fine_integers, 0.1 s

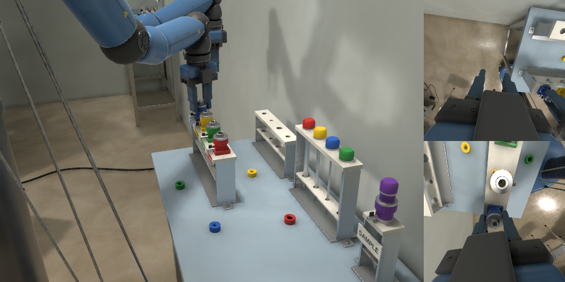R 412 202 173, 0 0 -100, -95 -32 1, 35. L 505 411 226, 0 0 -100, -7 -100 1, 40. Base. Camera 191 -887 584, 20 88 -43, 97 -24 -4
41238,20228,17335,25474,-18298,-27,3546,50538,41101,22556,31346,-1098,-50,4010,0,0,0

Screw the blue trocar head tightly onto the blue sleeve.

41186,20181,17107,19978,-24184,-47,2550,50548,41099,22550,31346,-1098,-55,4010,7,19,4
